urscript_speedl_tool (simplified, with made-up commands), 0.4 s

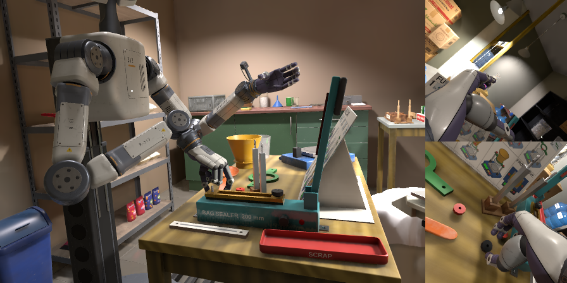R -6 275 836, 0 100 0, 93 0 -36, 36, tips 15 21 124, 24 72 125, 6 72 125, -10 39 64, -21 39 59. L 220 -63 1012, -7 -12 -99, -97 22 4, 96, tips 15 12 123, 21 -106 124, 4 -106 125, -13 -107 122, -28 -104 102. Base. Camera 317, -1 16 99, 100 6 0

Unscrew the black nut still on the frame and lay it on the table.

right: speedl(in_tool([-0.012, 0.004, -0.084, 0.00, 0.00, 0.09]), a=5)
right: rq_move(160)
right: set_thumb([0.000, 0.000, 0.000])
right: set_index([0.000, 0.000, 0.000])
right: set_middle([0.000, 0.000, 0.000])
right: set_ring([0.000, 0.002, 0.004])
right: set_little([0.000, 0.000, 0.000])
left: speedl(in_tool([0.000, 0.000, 0.000, 0.00, 0.00, 0.00]), a=5)
left: rq_move(0)
left: set_thumb([0.000, 0.000, 0.000])
left: set_index([0.000, 0.000, 0.000])
left: set_middle([0.000, 0.000, 0.000])
left: set_ring([0.000, 0.000, 0.000])
left: set_little([0.000, 0.000, 0.000])
set_base([0.000, 0.000, 0.000])
